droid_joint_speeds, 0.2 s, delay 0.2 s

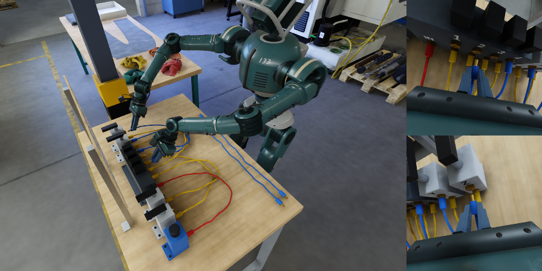R joints 89 47 -112 78 -94 36 -142, 628 -284 87, 49 19 -85, 0 -98 -22, 14. L joints 87 6 -110 66 -112 48 -104, 626 -27 88, 50 -18 -85, -1 -98 20, 14. Torso joints 473. Base. Camera 796 648 870, -38 -60 -70, -83 55 -2

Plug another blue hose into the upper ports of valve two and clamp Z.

[-0.04, -0.07, 0.05, -0.16, 0.08, -0.03, -0.13, 1.00, -0.07, -0.09, 0.02, -0.31, 0.07, -0.08, -0.19, 1.00, 0.000, 0.000, 0.000, 0.00]
